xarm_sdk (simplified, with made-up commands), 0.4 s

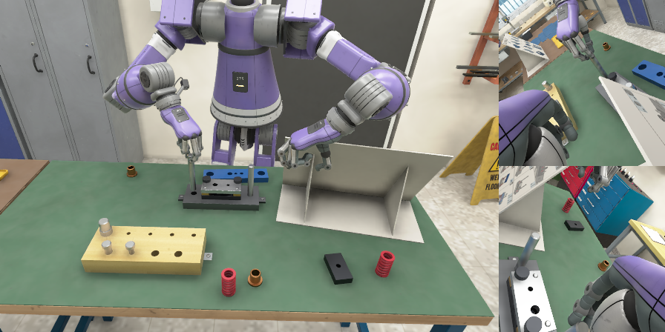R 390 -64 152, 0 0 -100, 58 81 0, 9, tips 15 34 124, 24 56 125, 7 58 125, -10 42 56. L 459 240 198, 0 0 -100, -9 100 0, 35, tips 15 -13 110, 15 -81 111, 7 -44 75, -10 -41 66. Base. Camera 1127 222 632, -83 -14 -55, -18 98 3
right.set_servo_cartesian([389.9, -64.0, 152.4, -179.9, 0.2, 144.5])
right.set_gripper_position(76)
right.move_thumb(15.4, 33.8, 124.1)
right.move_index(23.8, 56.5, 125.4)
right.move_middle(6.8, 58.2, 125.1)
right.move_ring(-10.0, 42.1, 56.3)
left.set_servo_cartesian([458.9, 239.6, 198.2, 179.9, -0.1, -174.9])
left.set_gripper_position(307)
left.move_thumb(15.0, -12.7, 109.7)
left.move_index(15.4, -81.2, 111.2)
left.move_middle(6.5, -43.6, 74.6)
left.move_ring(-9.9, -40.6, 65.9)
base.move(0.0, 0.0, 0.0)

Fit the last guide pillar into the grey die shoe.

right.set_servo_cartesian([387.6, -63.1, 147.4, -180.4, 0.5, 144.9])
right.set_gripper_position(0)
right.move_thumb(17.1, 49.5, 119.1)
right.move_index(21.8, 47.7, 122.2)
right.move_middle(6.2, 50.5, 121.7)
right.move_ring(-9.9, 41.4, 56.7)
left.set_servo_cartesian([459.0, 239.5, 198.1, 179.8, -0.1, -174.8])
left.set_gripper_position(310)
left.move_thumb(14.5, -12.6, 110.3)
left.move_index(15.5, -81.1, 111.2)
left.move_middle(6.6, -43.7, 74.7)
left.move_ring(-9.9, -40.6, 65.6)
base.move(0.1, 0.1, 0.0)
